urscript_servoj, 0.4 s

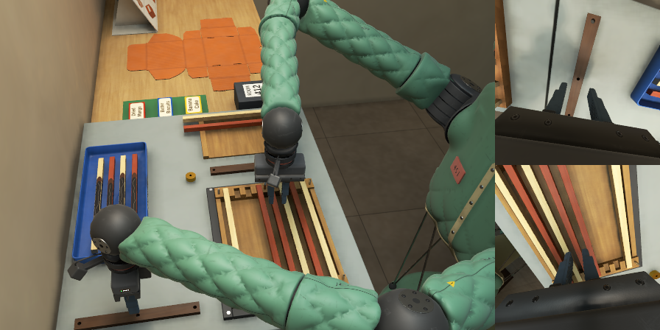R joints 119 32 -104 115 -68 82 -2, 637 -15 98, 0 0 -100, 99 -15 0, 19. L joints 108 27 -106 66 -73 89 36, 980 189 77, 0 0 -100, -2 -100 0, 40. Torso joints 449. Camera 864 814 966, -14 -73 -67, -98 18 0
servoj([2.0714, 0.5545, -1.8125, 2.0107, -1.1842, 1.4257, -0.0408]) # right
rq_move(211) # right
servoj([1.8812, 0.4759, -1.8524, 1.1595, -1.2713, 1.5512, 0.6278]) # left
rq_move(163) # left
set_torso([0.449])

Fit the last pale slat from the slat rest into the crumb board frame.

servoj([2.1329, 0.7591, -1.8941, 2.0679, -1.1908, 1.4497, 0.2049]) # right
rq_move(190) # right
servoj([1.8806, 0.4753, -1.8525, 1.1578, -1.2712, 1.5513, 0.6264]) # left
